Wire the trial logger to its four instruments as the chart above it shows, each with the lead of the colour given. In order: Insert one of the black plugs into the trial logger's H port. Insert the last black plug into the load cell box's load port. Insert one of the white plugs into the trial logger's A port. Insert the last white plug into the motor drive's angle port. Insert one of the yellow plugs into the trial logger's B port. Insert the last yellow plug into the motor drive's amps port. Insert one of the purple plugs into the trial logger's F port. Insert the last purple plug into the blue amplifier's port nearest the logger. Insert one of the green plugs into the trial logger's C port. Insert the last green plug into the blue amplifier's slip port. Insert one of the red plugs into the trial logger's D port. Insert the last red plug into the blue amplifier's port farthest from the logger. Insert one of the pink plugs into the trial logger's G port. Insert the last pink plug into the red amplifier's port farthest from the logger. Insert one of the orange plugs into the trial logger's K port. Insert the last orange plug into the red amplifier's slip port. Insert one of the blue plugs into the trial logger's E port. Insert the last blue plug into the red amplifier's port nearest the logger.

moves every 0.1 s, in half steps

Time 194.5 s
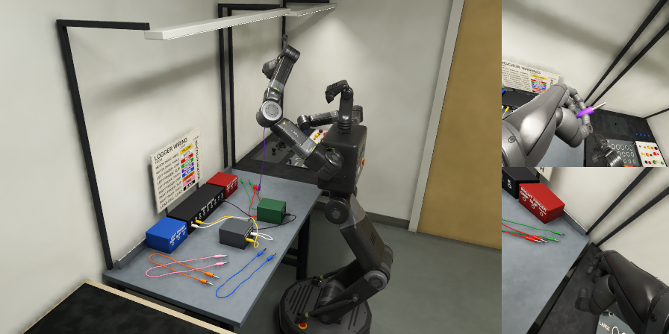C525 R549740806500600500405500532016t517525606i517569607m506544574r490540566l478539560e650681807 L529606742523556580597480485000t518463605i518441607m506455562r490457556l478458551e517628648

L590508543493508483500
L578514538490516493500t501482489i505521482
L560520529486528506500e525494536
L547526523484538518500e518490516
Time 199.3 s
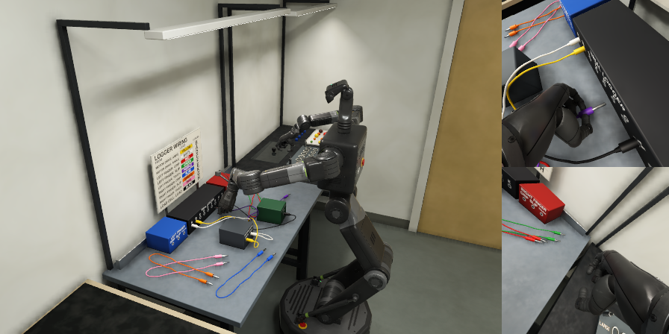C525 R549740806500600500405500532016t517525606i517569607m506544574r490540566l478539560e650681807 L459777698486589543539465585000t517463606i518441607m506455562r490457556l478458551e498700629

L485496502500500497500
L486498504
L486498504500500500500
L486498504
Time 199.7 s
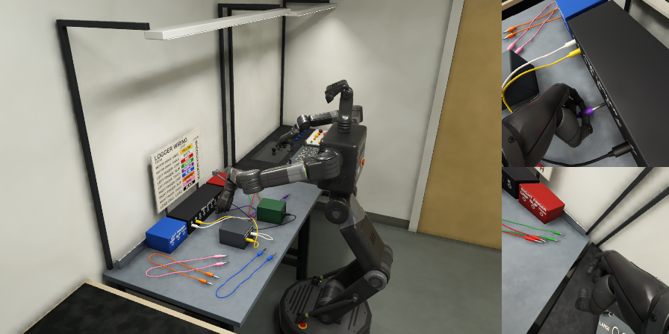C525 R549740806500600500405500532016t517525606i517569607m506544574r490540566l478539560e650681807 L456777699487590542539465585000t517463606i518441607m506455562r490457556l478458551e498700631

L486498504e499494513
L492498503
L497498500
hold
hold
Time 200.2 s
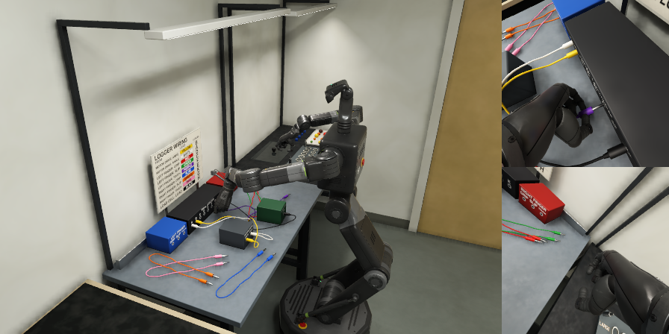C525 R549740806500600500405500532016t517525606i517569607m506544574r490540566l478539560e650681807 L454777700487590543539465585000t517463605i518441607m506455562r490457556l478458551e498700633

L497498497
L493496499
L489496503
L483496507
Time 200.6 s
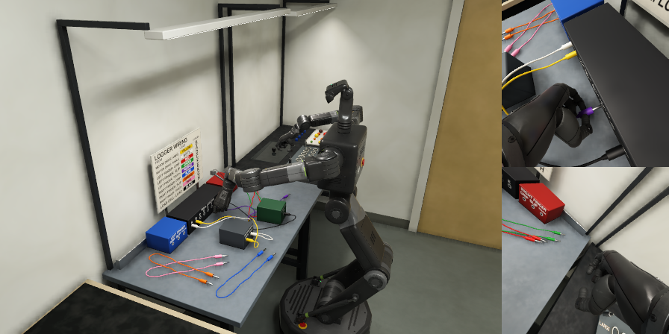C525 R549740806500600500405500532016t517525606i517569607m506544574r490540566l478539560e650681807 L453777700487590542539465585000t517463605i518441607m506455562r490457556l478458551e498700633

L479496508
L476496508t503482490
L476498508
L472496510
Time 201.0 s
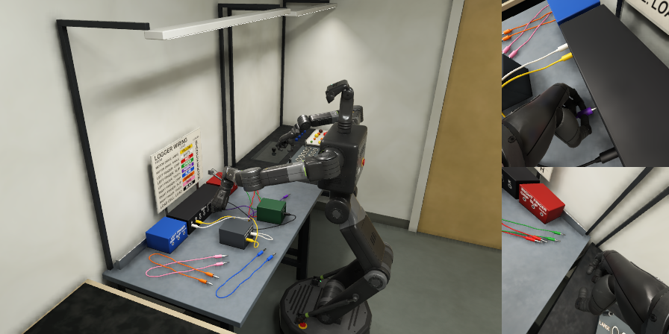C525 R549740806500600500405500532016t517525606i517569607m506544574r490540566l478539560e650681807 L451777701487590542539465585000t515463605i518441607m506455562r490457556l478458551e498700636

L468496512
L467496513t506481488i504520487
L476496508
hold
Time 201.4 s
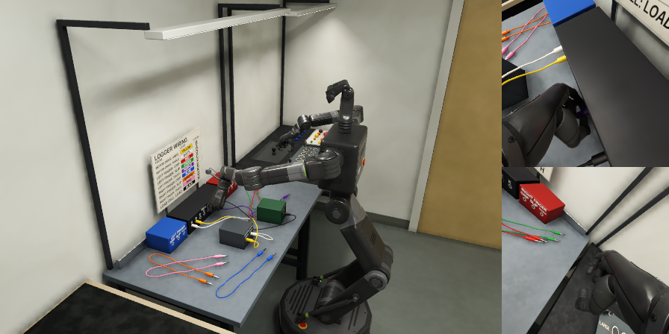C525 R550740806500600500405500532016t517525606i517569607m506544574r490540566l478539560e650681807 L447777703487590542539465585000t513463604i519441607m506455562r490457556l478458551e499701639

hold
hold
L493496499
L503496494
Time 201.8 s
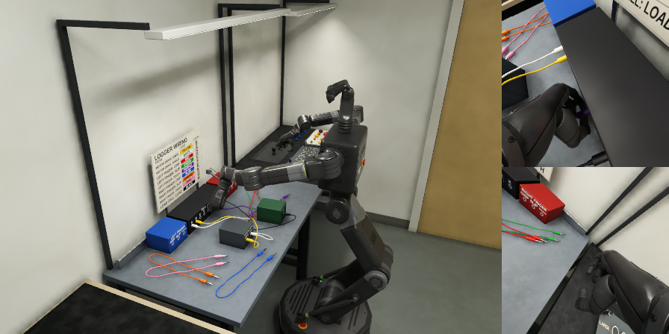C525 R550740806500600500405500532016t517525606i517569607m506544574r490540566l478539560e650681807 L448777703487590542539465585000t514463605i519441607m506455562r490457556l478458551e499701639

L503496494
L501496496
hold
hold
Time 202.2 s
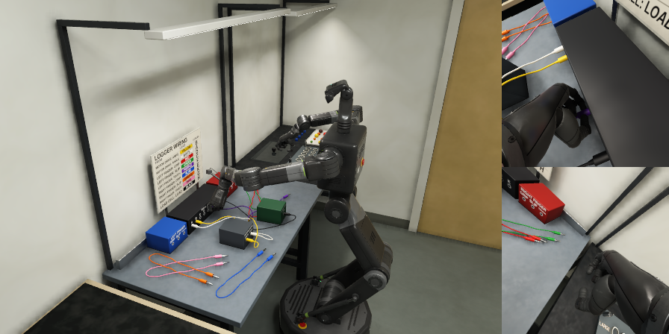C525 R549740806500600500405500532016t517525606i517569607m506544574r490540566l478539560e650681807 L448777703487590543539465585000t515463605i519441607m506455562r490457556l478458551e498700638

Lt503490494i502511494
Lt500500499i500501500
Lt500501500i500499500
Lt500501500i500498500
Lt500502500i499498500
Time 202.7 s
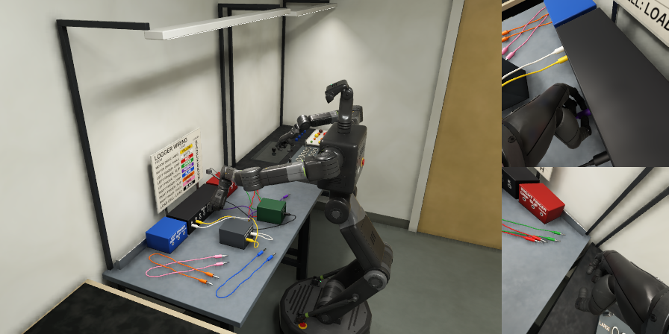C525 R549740806500600500405500532016t517525606i517569607m506544574r490540566l478539560e650681807 L448776703487590543539465585003t515465605i519439608m506455562r490457556l478458551e498700638

Lt500503501i499498500
Lt501506502i499496500m500501504r500502504l501502502
Lt502505501i499496500m500501506l500501503
Lm500500506r500502507l501502506
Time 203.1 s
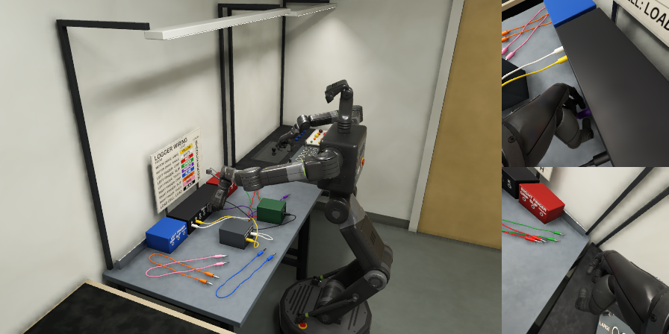C525 R549740806500600500405500532016t517525606i517569607m506544574r490540566l478539560e650681807 L448777703487590543539465585010t516471607i518435608m506456567r490459559l478459553e498700638

Lm500500506l500501504
L503494497m500500506
L503486497r500500502l500500502
L508472497r500500502
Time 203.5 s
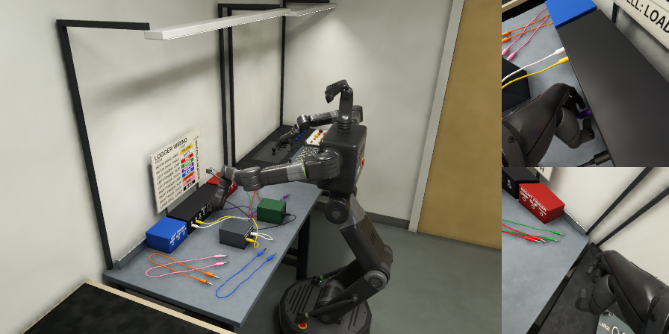C525 R549740806500600500405500532016t517525606i517569607m506544574r490540566l478539560e650681807 L448775702487590542539465585011t517471606i518434608m506456573r490459564l478461557e498700637

L515458495500502500500t501500500m500500501e492472482
L528448496500508500500t500504500i499497500r500500502l500500501e490464475
L545446500497516500500l500500501
L566452511496530502500t500503500
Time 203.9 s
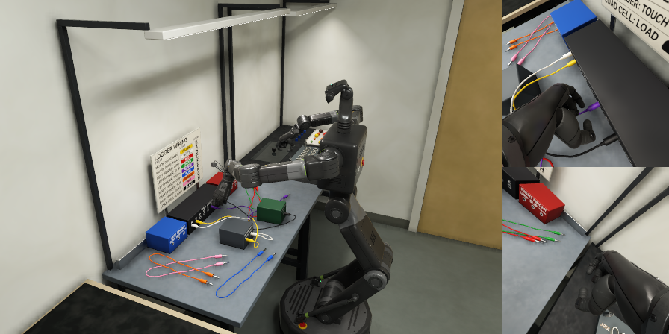C525 R549740806500600500405500532016t517525606i517569607m506544574r490540566l478539560e650681807 L455765703490590542546467582016t517475606i517431608m506456574r490459566l478460559e497694632

L580464521493542505500
L591474531492552506500
L598480537493560507500e497480500
L603486541495564509500e498480509
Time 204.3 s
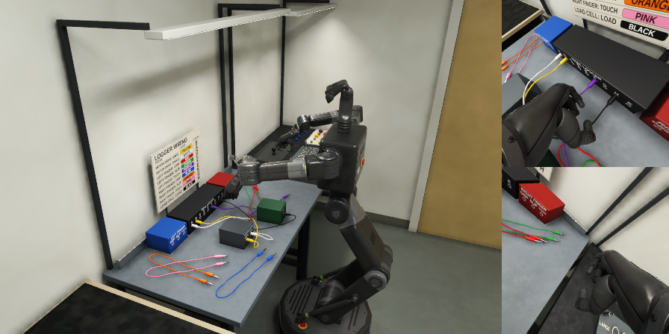C525 R549740806500600500405500532016t517525606i517569607m506544574r490540566l478539560e650681807 L474760709501592539575473560016t517475606i517431608m506456574r490459566l478460559e496690630

L604492543495564509500
L604494543493562510500
L604496540495564512500
L603498541498564511500e503496532
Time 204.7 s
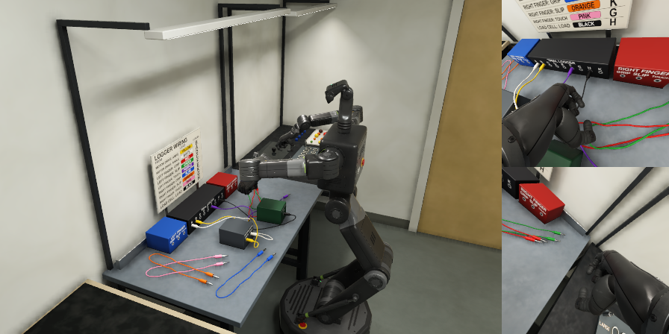C525 R549740806500600500405500532016t517525606i517569607m506544574r490540566l478539560e650681807 L496760718510594533596482522016t517475606i517431608m506456574r490459566l478460559e496688634

L603500541501562511500e503494535
L603504544502562510500e505498539
L604514543503564511500e508504545
L604526543503564511500
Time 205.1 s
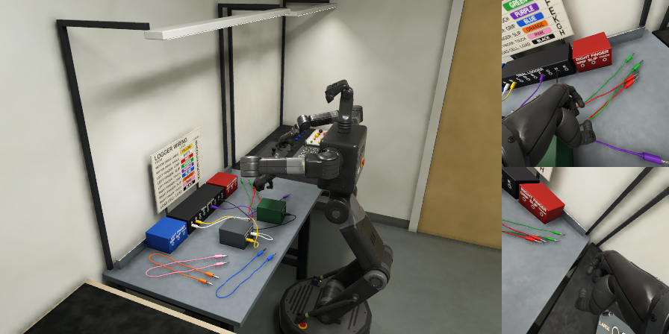C525 R549740806500600500405500532016t517525606i517569607m506544574r490540566l478539560e650681807 L517762727516595528597490478016t517475606i517431608m506456574r490459566l478460559e497687642

L603536541506562511500
L597540539505558510500
L584540532506552508500e517544534
L565532526506542505500e515548519
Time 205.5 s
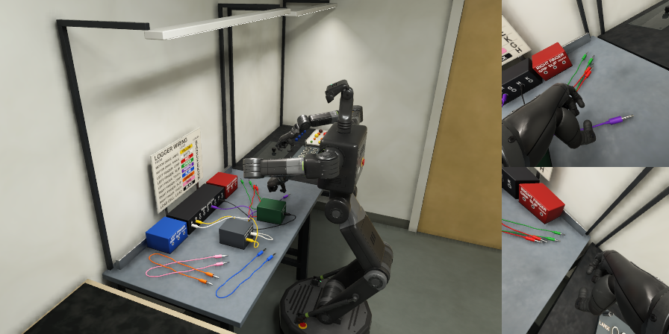C525 R549740806500600500405500532016t517525606i517569607m506544574r490540566l478539560e650681807 L534769735519595524583497445016t517475606i517431608m506456574r490459566l478460559e500694651

L543522518504528504500
L526512510503516503500
hold
hold
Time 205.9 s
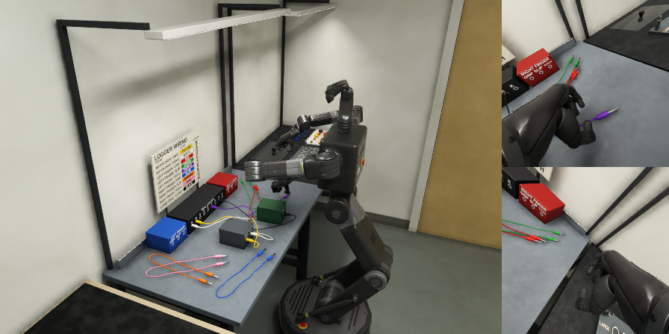C525 R549740806500600500405500532016t517525606i517569607m506544574r490540566l478539560e650681807 L541773737520595523575500434016t517475606i517431608m506456574r490459566l478460559e501699653

hold
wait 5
L503504503
L508512510
L515522516
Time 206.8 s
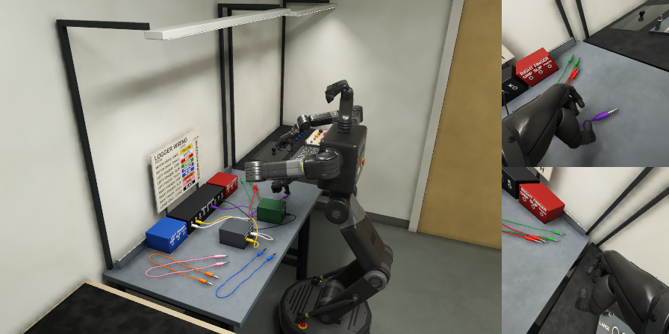C525 R549740806500600500405500532016t517525606i517569607m506544574r490540566l478539560e650681807 L541774738520595523575500434016t517475606i517431608m506456574r490459566l478460559e502700654

L521530522e519540520
L518534522e522552512
L515534516e522548509
L509532508
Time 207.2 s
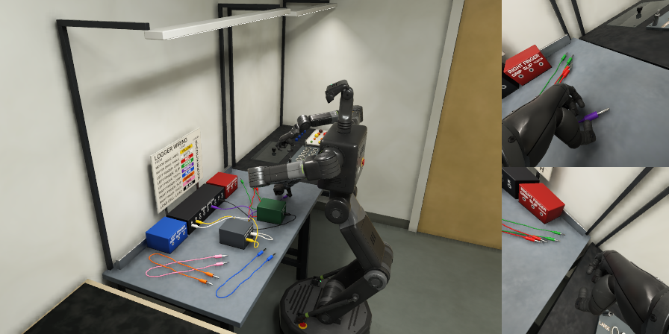C525 R549740806500600500405500532016t517525606i517569607m506544574r490540566l478539560e650681807 L545781743521595523575500434016t517475606i517431608m506456574r490459566l478460559e506709657

L506528503t500497500i500503500
L503520500t500496499i501504498r500500499
L499512499t500498500i500502500r500501500
L499506499t501497499i501504498m500500499r500500499
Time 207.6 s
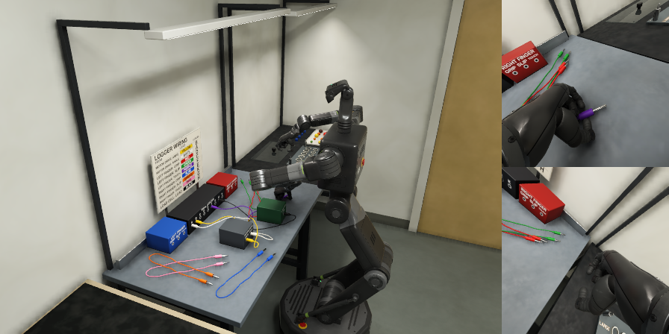C525 R549740806500600500405500532016t517525606i517569607m506544574r490540566l478539560e650681807 L545785743520595523575500434012t517472606i517434607m506456574r490460566l478460559e508712657

Lt501493498i501508497m500500497r500500497l501500498
Lt500501500i500501500m500500501r499500500l501500500
Lt500501501i500500502r500500501
Lt500499501i500502502m500500502r500500502
